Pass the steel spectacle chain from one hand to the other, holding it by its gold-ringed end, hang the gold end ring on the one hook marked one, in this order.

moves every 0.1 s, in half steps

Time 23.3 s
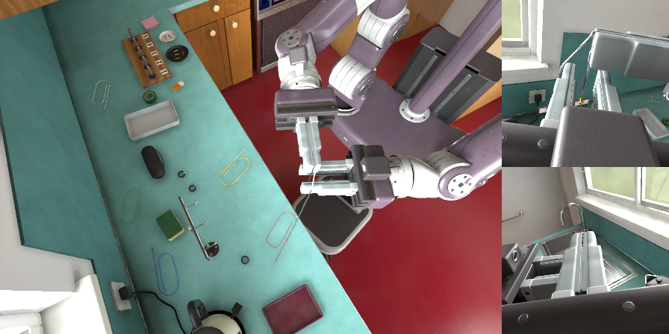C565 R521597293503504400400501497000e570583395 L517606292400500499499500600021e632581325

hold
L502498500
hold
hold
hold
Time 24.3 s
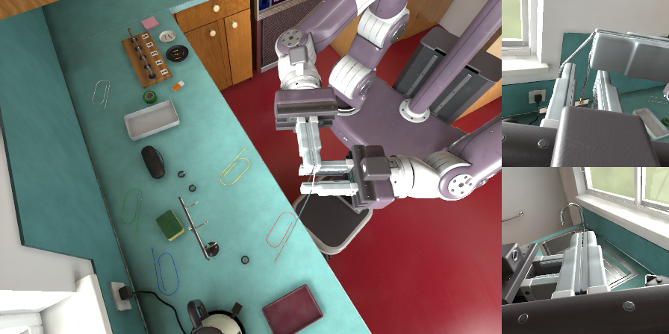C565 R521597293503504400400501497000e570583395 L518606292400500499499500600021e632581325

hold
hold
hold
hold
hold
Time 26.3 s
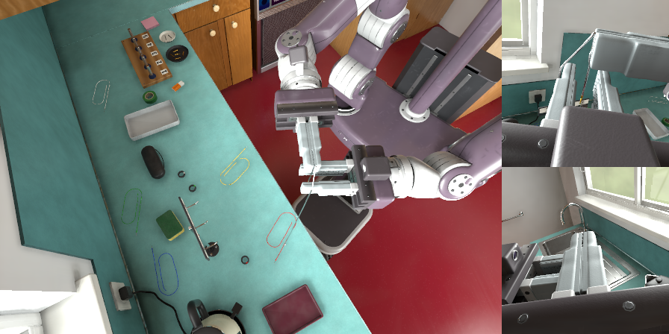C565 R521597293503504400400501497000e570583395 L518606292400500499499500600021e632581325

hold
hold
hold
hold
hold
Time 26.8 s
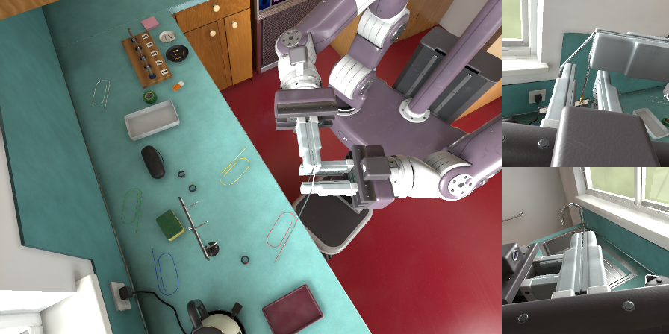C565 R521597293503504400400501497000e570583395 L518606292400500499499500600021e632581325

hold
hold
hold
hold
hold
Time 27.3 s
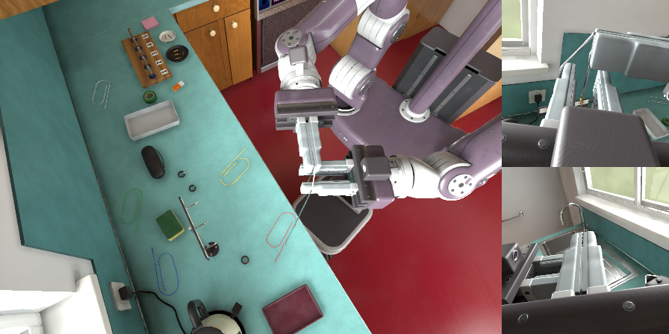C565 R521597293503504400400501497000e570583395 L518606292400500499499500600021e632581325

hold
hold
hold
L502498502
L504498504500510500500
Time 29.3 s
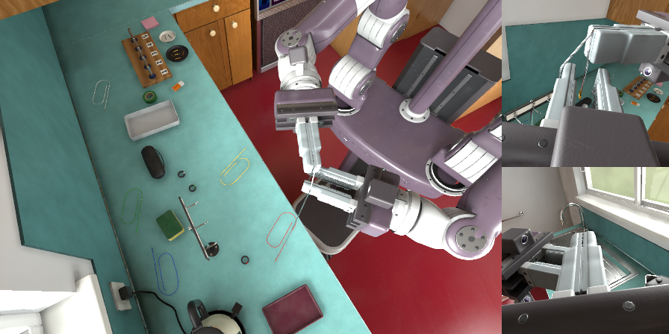C565 R521597293503504400400501497000e570583395 L520606293408500539539499592021e622583314

L496498502498500502479
hold
L500498500500500500500
hold
hold
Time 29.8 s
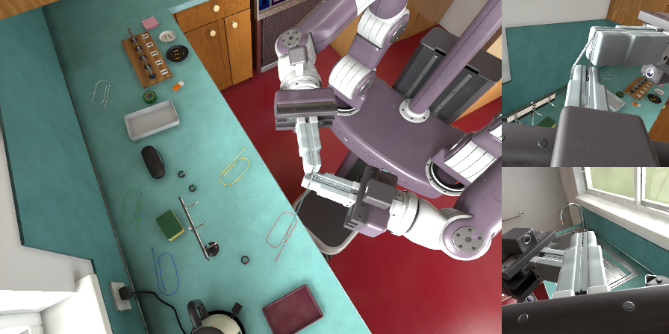C565 R521597293503504400400501497000e570583395 L519606293408500539539500592001e621583314

hold
hold
hold
hold
hold
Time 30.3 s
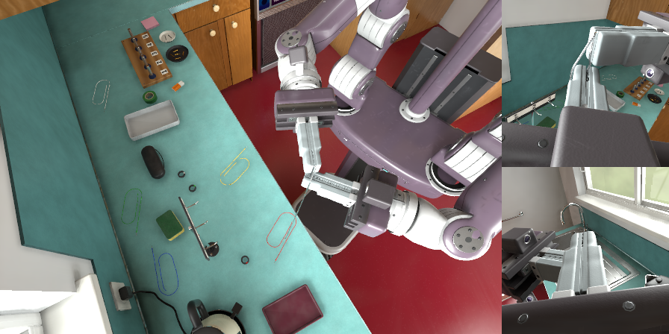C565 R521597293503504400400501497000e570583395 L519606293408500539539500592001e621583314

hold
hold
hold
hold
hold
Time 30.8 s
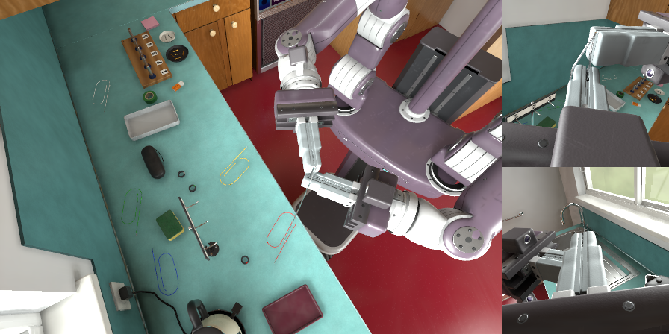C565 R521597293503504400400501497000e570583395 L519606293408500539539500592001e621583314

hold
hold
hold
hold
hold
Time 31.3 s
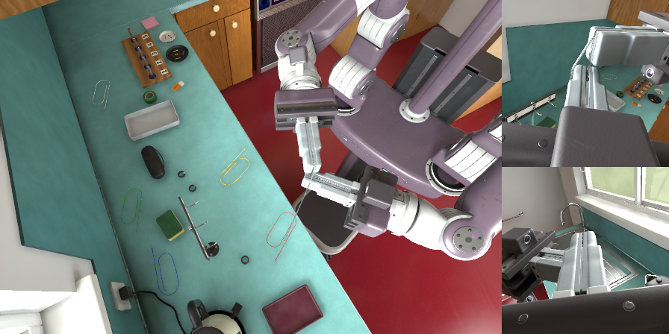C565 R521597293503504400400501497000e570583395 L519606293408500539539500592001e621583314

hold
hold
hold
hold
hold
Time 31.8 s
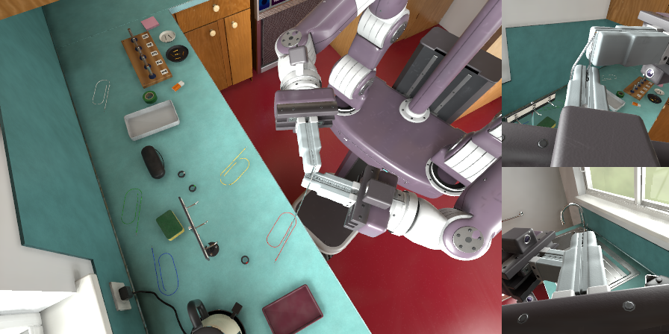C565 R521597293503504400400501497000e570583395 L519606293408500539539500592001e621583314

hold
hold
R502498502500500500520
hold
hold
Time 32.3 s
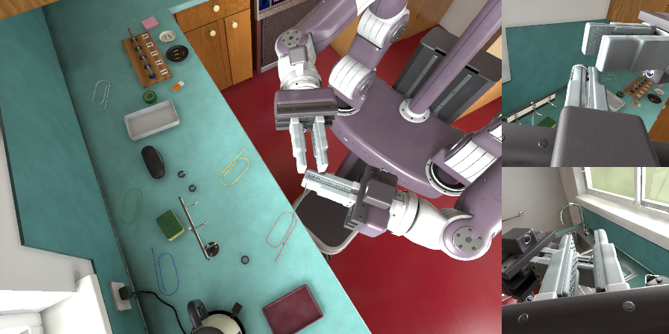C565 R521597293503504400400501497020e570582395 L519606293408500539539500592001e621583314

hold
hold
R500498506
R497496510500502502500
R491492521500504502500
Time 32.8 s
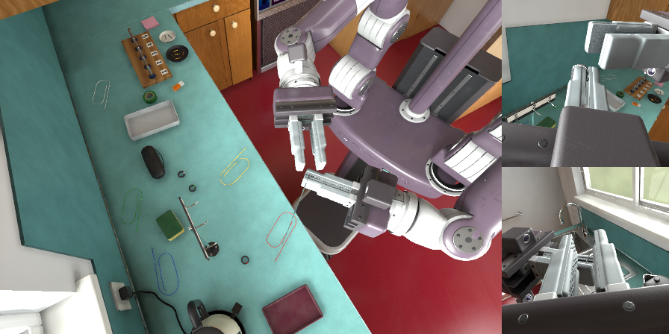C565 R520597294502504400400500498020e571582396 L519606293408500539539500592001e621583314

R482490531500506500500e508490508 Le500502500
R466488540500510500500e508488506 L498498502504500502500
R452490543500516500500e506488504 L492498500510498505500e496502498
R438494543500520500500e504494502 L486500499519498509500e483504489
R428498544500522500500 L480500497525496513500
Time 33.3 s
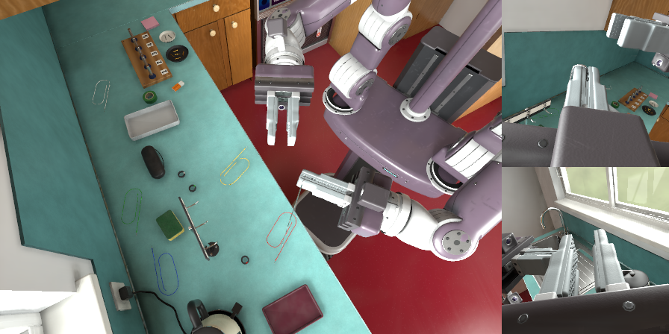C565 R508595305489504401401500511020e573580397 L517606292408491538538493592001e619584313

R420500548500526500500 L474498495531494516500
R417502555500528500500 L470496494537494520500
R417504562500530500500 L468496494541494524500
R421504564500530500500 L468496494541494524500
R429504566500528500500 L468496494543492524500
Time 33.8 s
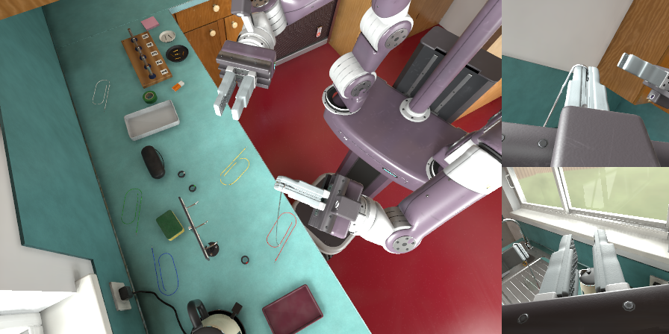C565 R486596321465504406406501535020e571580396 L507606290411462524537468587001e608588309

R437504567500526502500 L468494494543492524500
R449504565500522502500 L468496496543492524500
R459504560500520500500 L466498496543492524500
R470502548500516500500 L466500496543494524500
R480498535500512500500 L468502496543494524500
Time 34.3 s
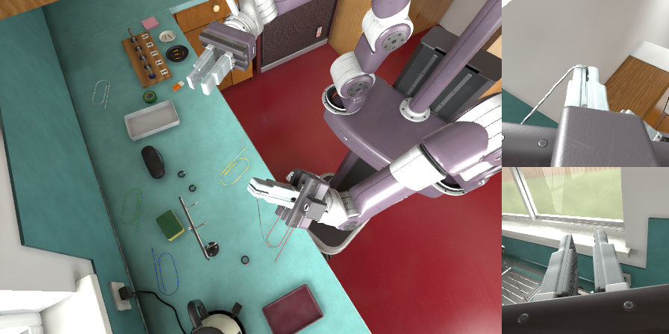C565 R474597336450504414414500550020e570581396 L497606289421439498542444571001e594596310

R491496519 L468506496545492524500
L468512498545492524500
L466516498543492524500
L468520500543492524500
L470524502541494522500
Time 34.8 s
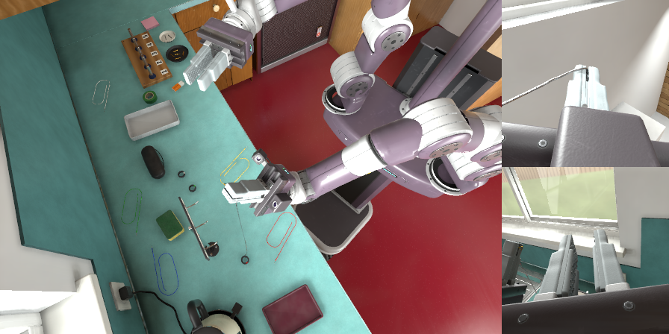C565 R472597337448504415415501552020e570581396 L487610288436430467552430549001e579607317

L472526501537494520500
L476524501533496516500
L482524501527496515500
L490516501519496511500
L494510500512498505500
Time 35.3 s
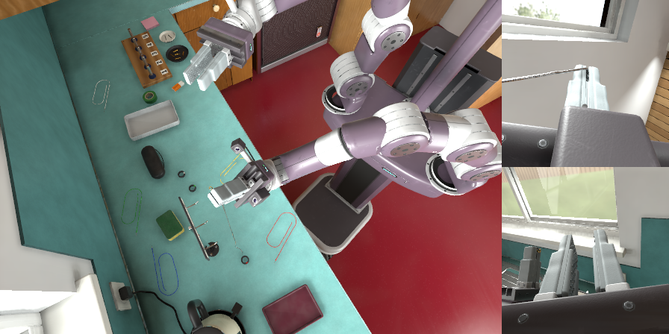C565 R472597337448504415415501552020e570581396 L481617288447433448560427534001e570618323

L498504500506500504500
hold
hold
hold
hold
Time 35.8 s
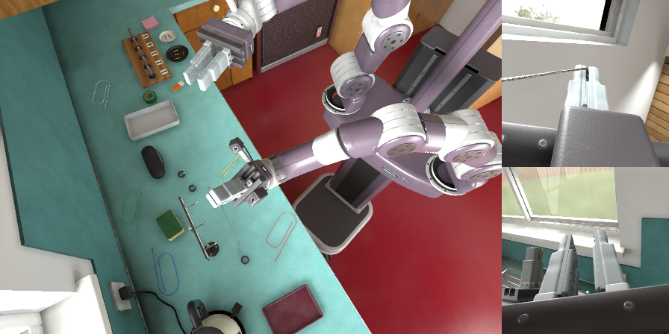C565 R472597337448504415415501552020e570581396 L480617288448433447560427532001e569619324

hold
R506498500 L506496500
L506496498
hold
hold
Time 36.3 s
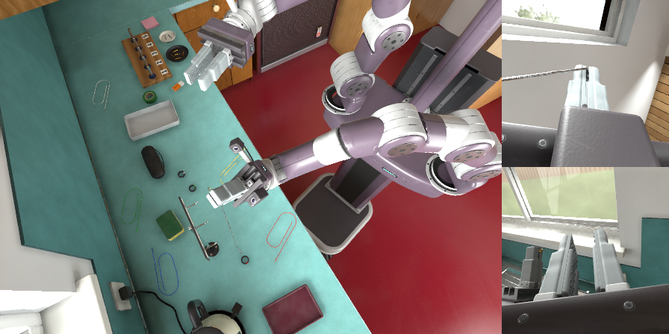C565 R473597337448504415415501552020e570581396 L480617287448433447560427532001e569619323

hold
R504498500
hold
hold
hold
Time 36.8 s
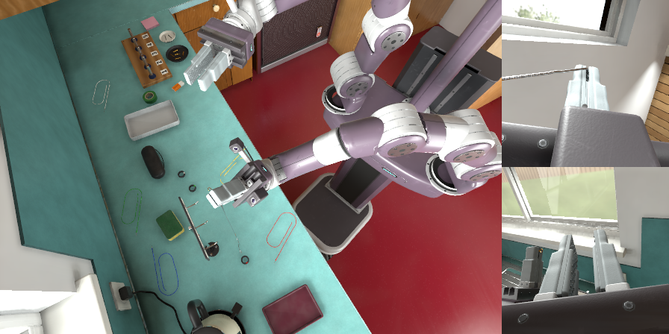C565 R473597337448504415415501552020e570581396 L480617288448433447560427532001e569619323

hold
hold
hold
hold
hold
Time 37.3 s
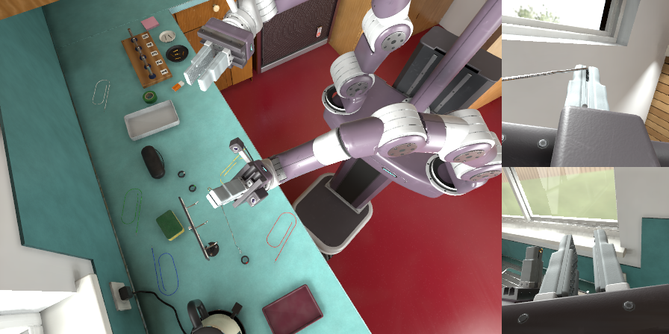C565 R473597337448504415415501552020e570581396 L480617288448433447560427532001e569619323

hold
hold
hold
hold
hold
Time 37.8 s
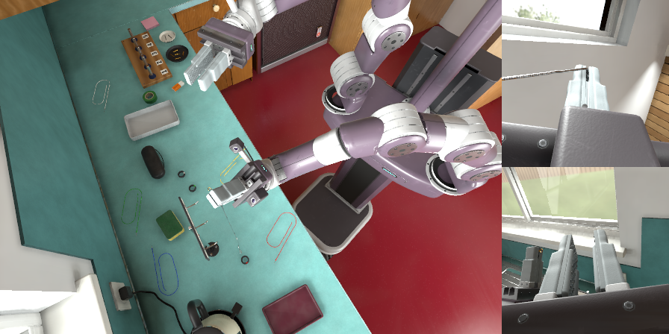C565 R473597337448504415415501552020e570581396 L480617288448433447560427532001e569619323

hold
hold
hold
hold
hold
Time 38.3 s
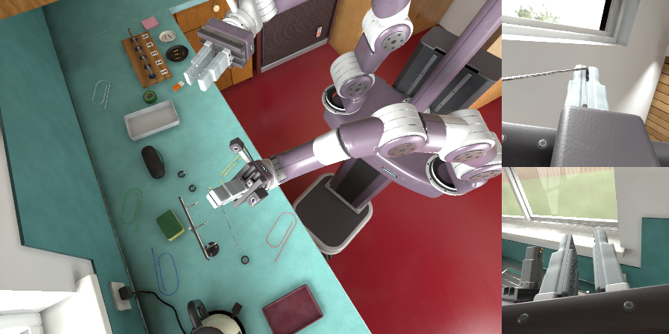C565 R473597337448504415415501552020e570581396 L480617288448433447560427532001e569619323

hold
hold
hold
hold
hold
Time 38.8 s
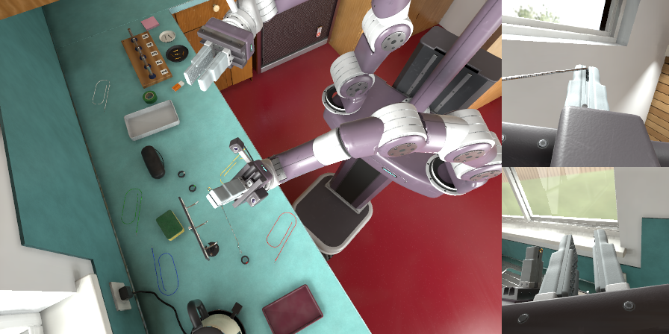C565 R473597337448504415415501552020e570581396 L480617288448433447560427532001e569619323

hold
hold
hold
hold
hold
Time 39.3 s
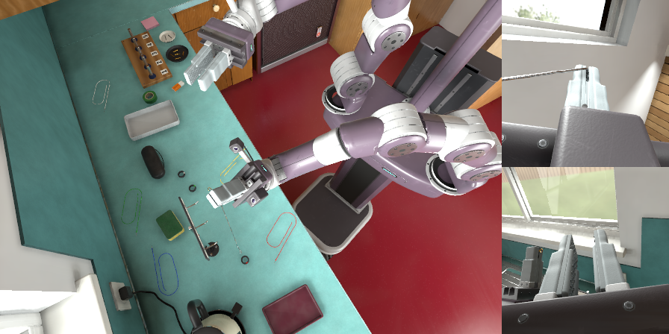C565 R473597337448504415415501552020e570581396 L480617287448433447560427532001e569619323

hold
hold
hold
hold
hold
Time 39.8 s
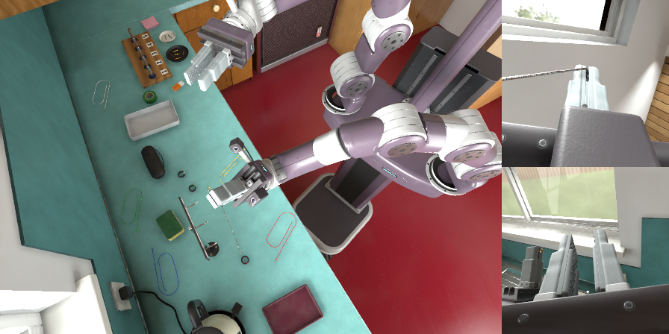C565 R473597337448504415415501552020e570581396 L480617288448433447560427532001e569619323

hold
hold
hold
R504500500
R504506500e500508500 L504504500e500506500
R504516500e500520500 L504516500e500518500
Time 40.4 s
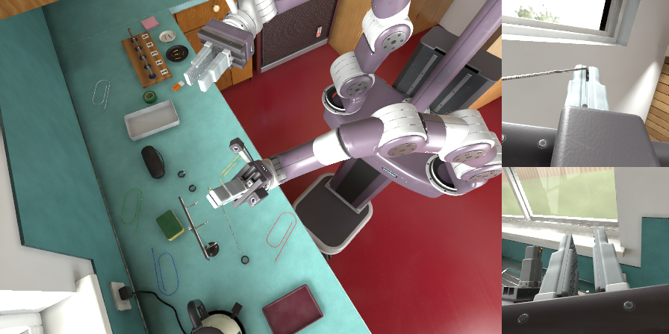C565 R473598337448504415415501552020e570581396 L480618288448433447560427532001e569619323

R504526500e500532500 L504528500e502530500
R504536500e500538500 L504538500e502540500
R504546500e500542500 L504546500e500546500
R506550500e498544500 L506550500500500500500e498546500
R506548500e500544500 L506548500e498546500
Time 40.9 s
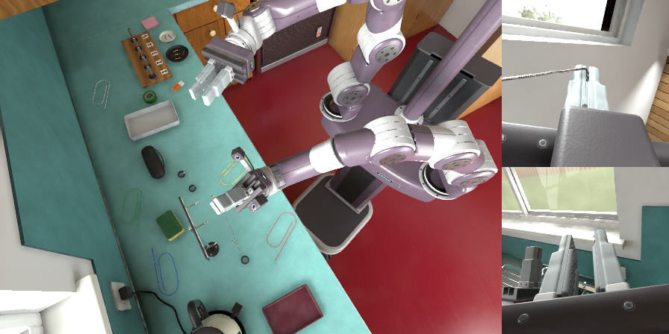C565 R473609337448504415415501552020e570591396 L481629287448433447560427532001e569630323

R506542500e500542500 L504542500e500544500
R504540500e500542500 L504538500e500542500
R504540500e498542500 L504540500e500544500
R504540500e498542500 L504542500e500544500
R504538500e500542500 L504538500e500542500
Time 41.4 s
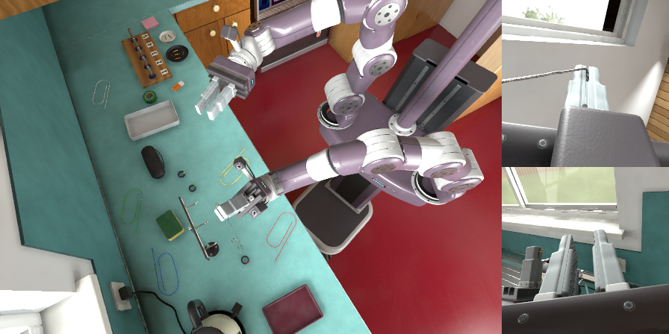C565 R473621337448504415415501552020e570603396 L481641287448433447560427532001e569642323

R504538500e500542500 L504536500e500540500
R504538500e500542500 L504538502e500542500
R504538500e500542500 L504540502e500544500
R504542500e500542500 L504542500e500544500
R504540500e500542500 L504540500e500542500
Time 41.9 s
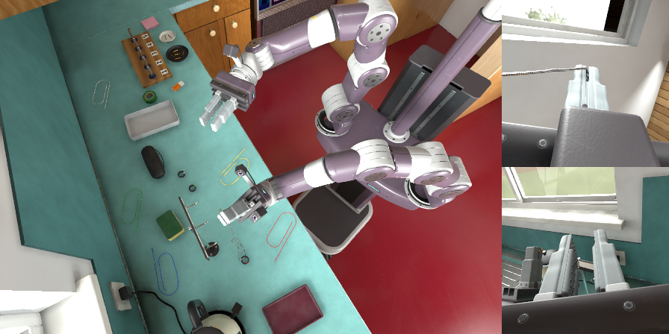C565 R473633337448504415415501552020e570615396 L481653288448433447560427532001e569654323

R504538500e500542500 L504538500e500542500
R504538500e500542500 L504538500e500542500
R504540500e500542500 L504540500e500542500
R504538500e500542500 L504538500e500542500
R504530500e502540500 L502530500e502538500
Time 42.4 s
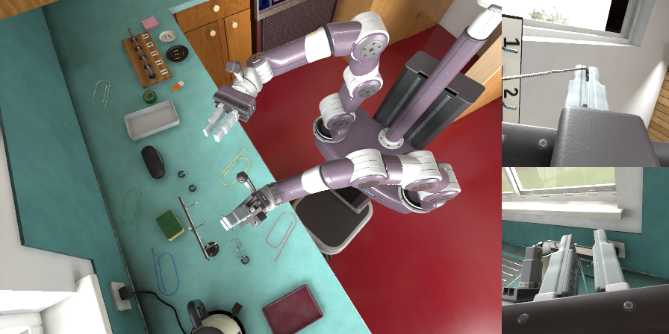C565 R473644337448504415415501552020e570626396 L481664288448433447560427532001e569665323

R504520500e502534500 L502520500e502530500
R504510500e502518500 L504508500
hold
hold
hold
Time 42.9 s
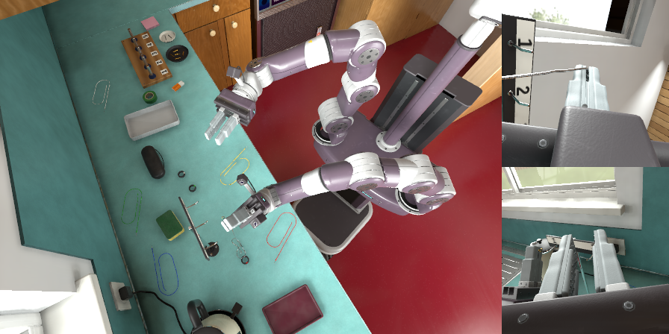C565 R473647337448504415415500552020e570631396 L481667288448433447560427532001e569669324

hold
L504500500
hold
hold
hold
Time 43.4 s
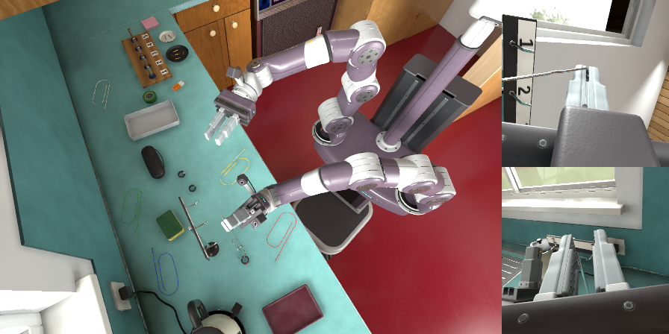C565 R473647337448504415415501552020e570631396 L481667288448433447560427532001e569669323

hold
hold
hold
hold
hold
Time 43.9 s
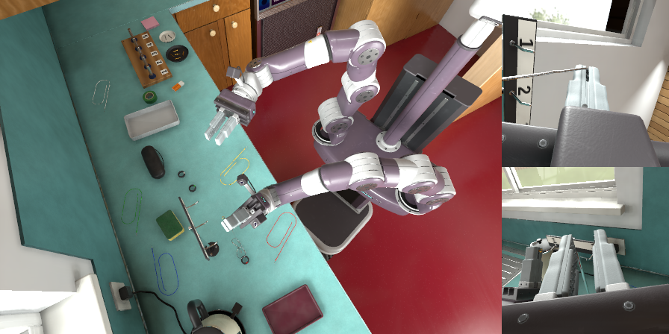C565 R473647337448504415415501552020e570631396 L481667288448433447560427532001e569669323

hold
hold
L505500490500500502500
L507504480498500504500
L506510470496500506500
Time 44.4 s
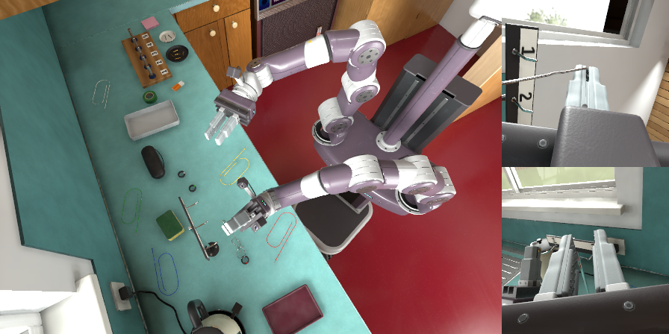C565 R473647337448504415415501552020e570631396 L481668285449432447562428533001e569670322

R504498500 L506512464496500506500
L504516464498500506500
L498518468498500506500
L491518476
L487516485
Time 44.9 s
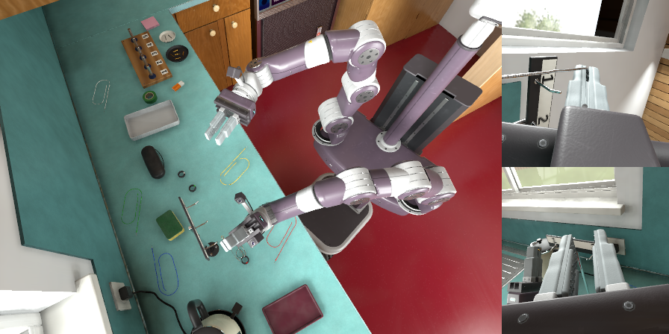C565 R473647337448504415415501552020e570631396 L479673276452429449565432534001e566677317

L489512491
L494508494
hold
L502500500
hold
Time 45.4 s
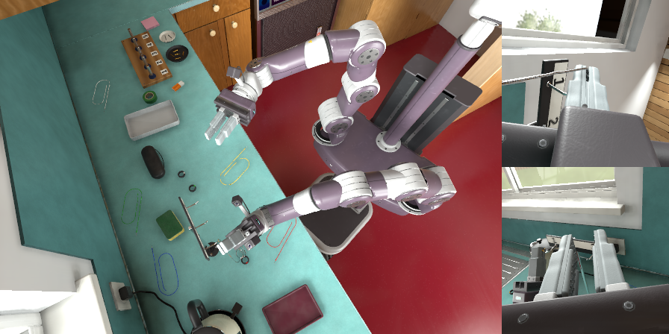C565 R473647337448504415415501552020e570631396 L478674275452429449565432534001e564680316

hold
L504498500
hold
L504500500
hold
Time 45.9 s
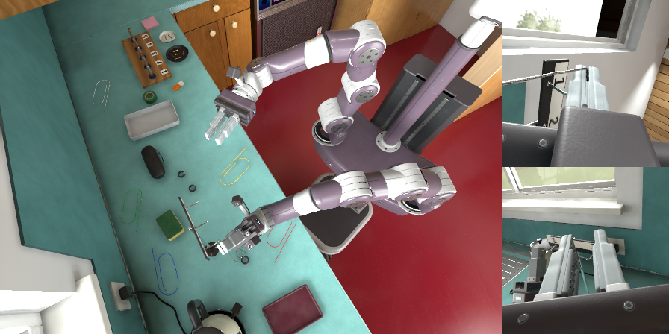C565 R473647337448504415415501552020e570631396 L478675275452429449565432534001e564680316

hold
hold
hold
hold
hold
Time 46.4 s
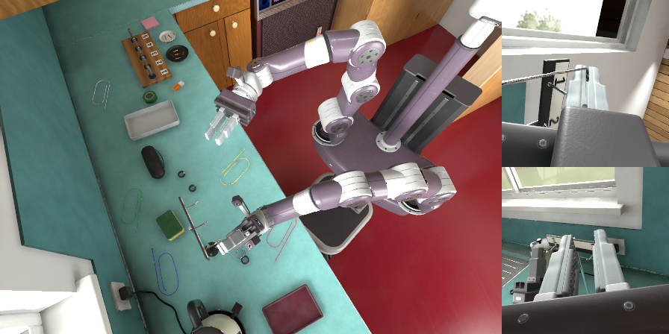C565 R473647337448504415415501552020e570631396 L478675275452429449565432534001e564681316

hold
hold
hold
hold
hold
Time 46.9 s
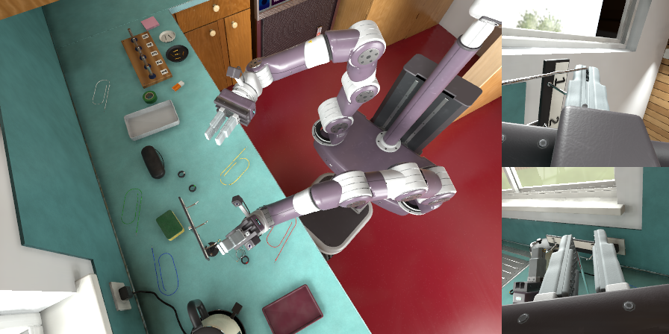C565 R473647337448504415415501552020e570631396 L478675275452429449565432534001e564681316

hold
hold
L502500498
L498502496498500500500
L498502496
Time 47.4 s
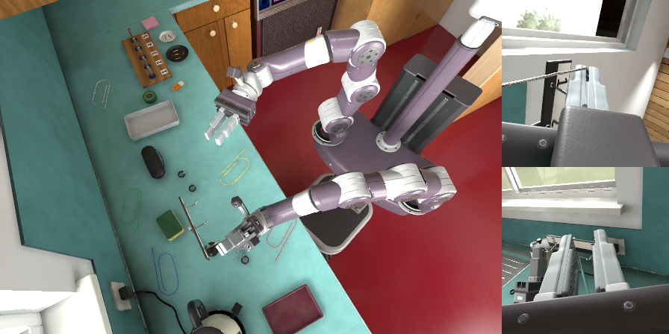C565 R473647337448504415415501552020e570631396 L477675275452428449564432535001e564682316

L498502498
L500502498
L500502498500500502500
L498502498498500504500
L498504498496500506500
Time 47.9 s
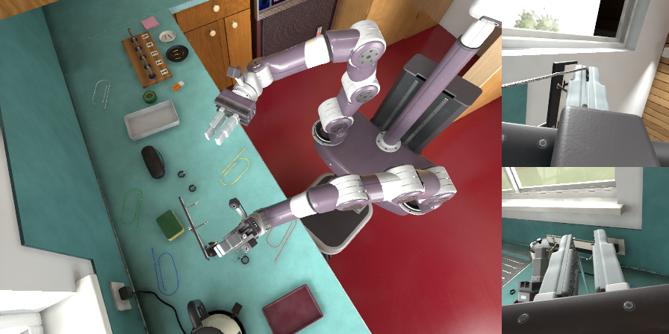C565 R473647337448504415415501552020e570631396 L476676274453427450566433535001e563685315

L498502498496500508500
L498502498495500510500
L498502498495500510500
L498502496495500512500
L498500496495500512500
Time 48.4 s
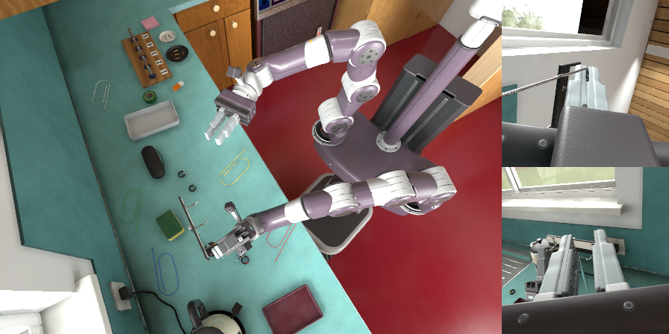C565 R473647337448504415415501552020e570631396 L474677273461421453572442539001e560696314

L498500498495500510500
hold
L504498500
hold
hold
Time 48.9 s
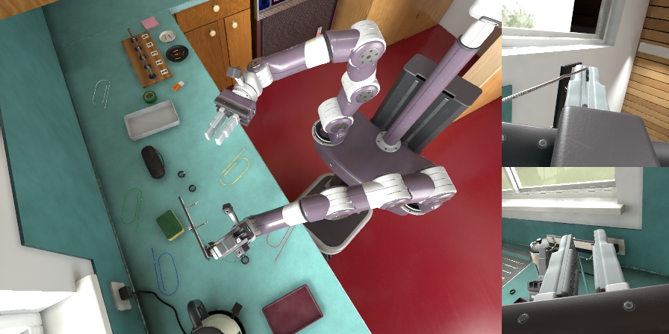C565 R473647337448504415415501552020e570631396 L474677273464418455574445540001e558702313

hold
hold
hold
hold
hold
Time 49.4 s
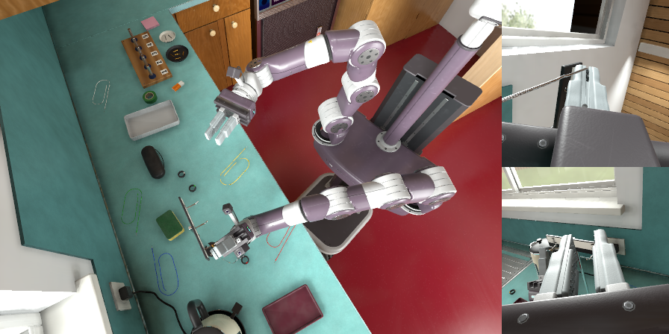C565 R473647337448504415415501552020e570631396 L474677273464418455574445540001e558702313

hold
L504498500498500500516
hold
hold
hold
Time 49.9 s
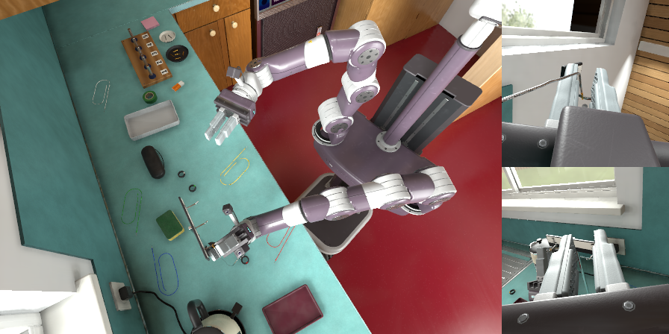C565 R473647337448504415415501552020e570631396 L474678273464418456574446540017e558702313

hold
L506502502
L508506506
L509512510
L509516514
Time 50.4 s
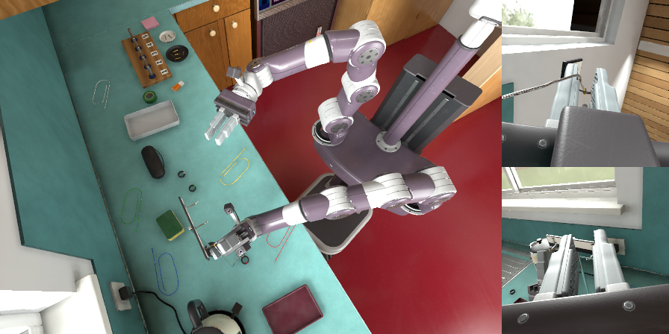C565 R473647337448504415415501552020e570631396 L474680275463418456574445540017e559702313

L507518518
L503516524
L498512532
L494508538
L496502544
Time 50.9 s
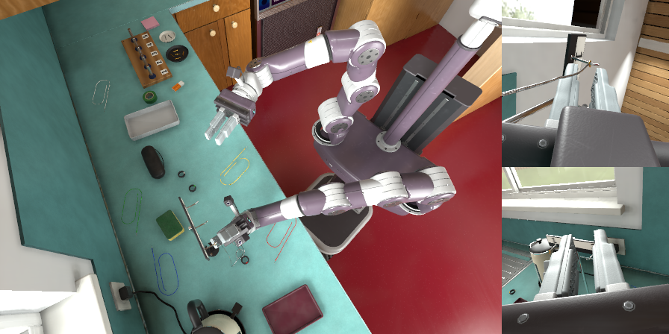C565 R473647337448504415415501552020e570631396 L473684283464418456574445540017e558705317

L502498546
L518496545
L534496544
L552490545
L564484543
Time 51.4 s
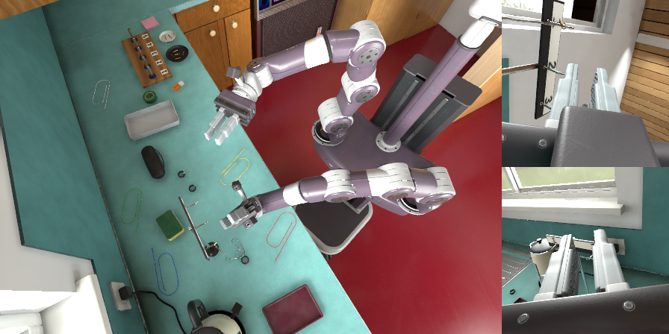C565 R473647337448504415414501552020e570631396 L481683295463418456573445540017e559695324

L564480537
L558480529
L543484520
L529488512
L516492505
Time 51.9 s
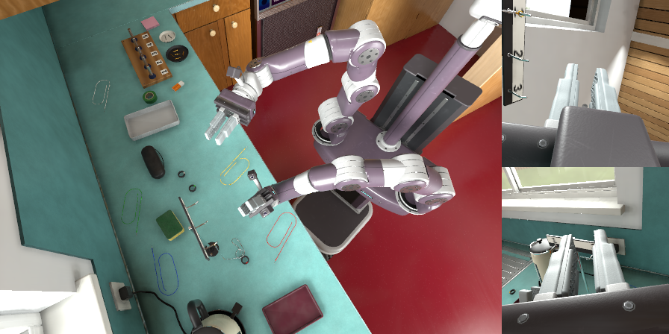C565 R473647337448504415414501552020e570631396 L492680302463418456573445540017e565682328

hold
hold
hold
hold
hold
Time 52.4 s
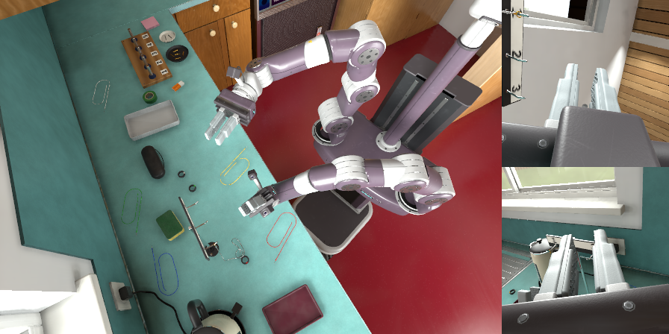C565 R473647337448504415415501552020e570631396 L492680302464418456574446540017e565682328

hold
hold
hold
hold
hold
